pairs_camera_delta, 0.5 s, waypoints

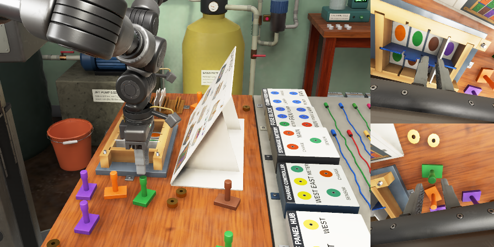R -103 99 948, 2 89 46, -10 45 -88, 34. L -120 -4 1147, 2 89 45, -1 45 -89, 15. Base. Camera 624, -2 -89 -45

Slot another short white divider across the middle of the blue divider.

R: position x=+0 y=+0 z=+1 rotation rx=-0.1 ry=+0.0 rz=+0.0 grip=+1 | L: position x=+13 y=-71 z=+123 rotation rx=-0.6 ry=-28.2 rz=-14.1 grip=-6 | base forward=+0 left=+0 turn_left=+0.0
